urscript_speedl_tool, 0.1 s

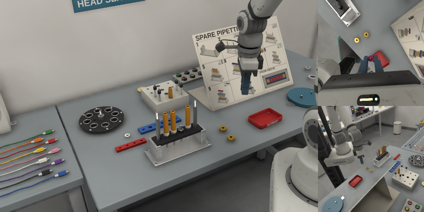R 251 506 899, -1 100 0, 11 0 99, 18. Base. Camera 665, -3 52 85, 100 6 0

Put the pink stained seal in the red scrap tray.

speedl(in_tool([-0.161, 0.113, 0.123, 0.01, -0.06, 0.48]), a=5)
rq_move(232)
set_base([0.000, 0.000, 0.00])
